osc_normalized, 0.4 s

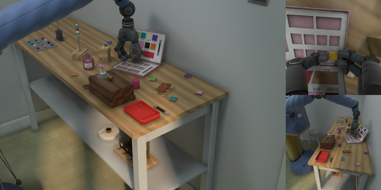R 881 -73 17, 0 1 -100, -35 94 1, 20, tips 0 -23 158, 15 20 160, -15 20 160. Base. Camera 12 -1457 717, 49 72 -49, 82 -58 -3

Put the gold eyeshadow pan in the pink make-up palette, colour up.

[0.000, 0.000, 0.000, 0.000, 0.000, 0.000, 0.69, 0.000, -0.037, 0.016, 0.000, 0.036, 0.015, 0.000, 0.034, 0.013, 0.000, 0.000, 0.000]
